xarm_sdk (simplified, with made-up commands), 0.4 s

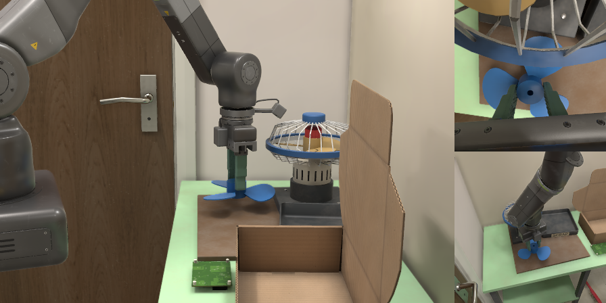R 530 131 69, 0 0 -100, -4 -100 0, 39. Camera 104 -1015 416, 33 92 -23, 94 -33 0
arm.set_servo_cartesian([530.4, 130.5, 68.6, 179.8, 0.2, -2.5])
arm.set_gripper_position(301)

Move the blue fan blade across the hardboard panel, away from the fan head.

arm.set_servo_cartesian([529.9, 130.2, 80.9, 179.8, 0.3, -2.5])
arm.set_gripper_position(0)
